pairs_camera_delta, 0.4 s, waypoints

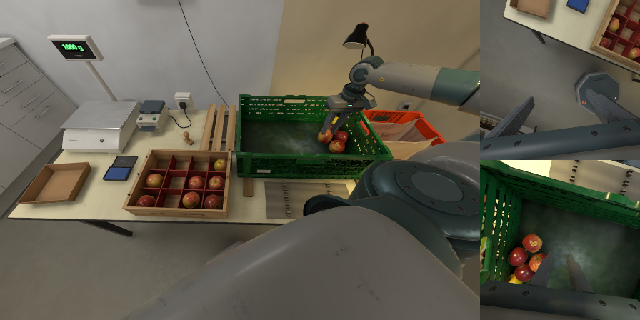R 393 -129 711, 0 58 82, -100 6 -5, 34. L -541 215 256, 0 58 81, 88 -39 28, 128. Base. Head -29 55. Camera 683, 0 -58 -82

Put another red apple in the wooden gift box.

R: position x=+24 y=-21 z=+25 rotation rx=+0.1 ry=+15.0 rz=+21.3 grip=+52 | L: position x=+0 y=+0 z=+0 rotation rx=+0.0 ry=+0.0 rz=+0.0 | base forward=+0 left=+0 turn_left=+0.0 | head pan=+0.0 tilt=-0.1
